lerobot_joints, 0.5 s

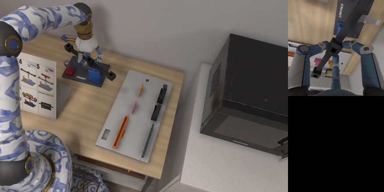R joints -16 38 -26 86 18 61 6, 578 -10 207, -1 0 -100, 94 -33 -1, 34, tips 0 -25 146, 22 13 146, -22 12 146. Torso joints 584. Base. Camera 10 -351 1018, 49 6 -87, 27 -96 8
{"j1.pos": -16.2, "j2.pos": 38.1, "j3.pos": -25.7, "j4.pos": 85.8, "j5.pos": 17.7, "j6.pos": 60.8, "j7.pos": 6.0, "grip.pos": 24, "thumb_x.pos": 0.0, "thumb_y.pos": -25.1, "thumb_z.pos": 146.3, "index_x.pos": 22.1, "index_y.pos": 12.6, "index_z.pos": 146.1, "middle_x.pos": -22.1, "middle_y.pos": 12.0, "middle_z.pos": 146.4, "t1.pos": 584.5, "forward.pos": 0.0, "left.pos": 0.0, "turn_left.pos": 0.0}

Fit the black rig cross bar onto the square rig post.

{"j1.pos": -14.4, "j2.pos": 51.8, "j3.pos": -19.1, "j4.pos": 56.1, "j5.pos": 15.9, "j6.pos": 74.4, "j7.pos": -2.2, "grip.pos": 14, "thumb_x.pos": 0.0, "thumb_y.pos": -17.8, "thumb_z.pos": 143.3, "index_x.pos": 12.3, "index_y.pos": 6.8, "index_z.pos": 142.0, "middle_x.pos": -12.7, "middle_y.pos": 5.5, "middle_z.pos": 142.4, "t1.pos": 584.6, "forward.pos": 0.0, "left.pos": -0.2, "turn_left.pos": 0.0}
